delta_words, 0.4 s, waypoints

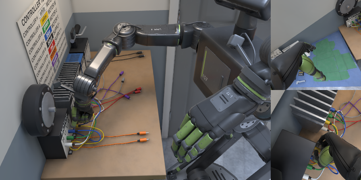R -261 729 674, -31 80 -51, 1 54 84, 0, tips 16 36 105, 18 58 108, 7 45 62, -10 43 55, -22 42 51. L 129 402 331, 0 100 0, 96 0 26, 96, tips 15 12 123, 21 -106 124, 4 -106 125, -13 -107 122, -28 -104 102. Base. Camera 1634, -1 63 78, 100 2 0

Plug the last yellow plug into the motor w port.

R left 9 up 2 near 1 cw 3 tipright 1 close 1t504520487i504480486m500499501r500500500l500500500 L left 1 tipaway 0t500500500m500500500 B500500500
